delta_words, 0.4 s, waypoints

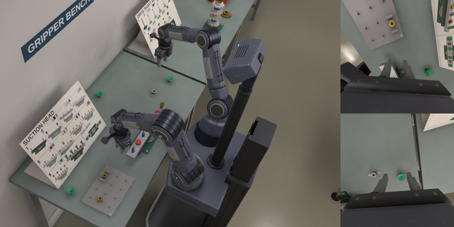R 121 1438 1533, 1 100 0, 57 -1 82, 52. L -66 1447 939, 0 100 0, -62 0 78, 29. Base. Camera 1571, 9 77 63, 99 -12 0

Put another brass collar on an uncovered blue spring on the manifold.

R right 0 L left 67 down 70 near 90 ccw 17 B500500500
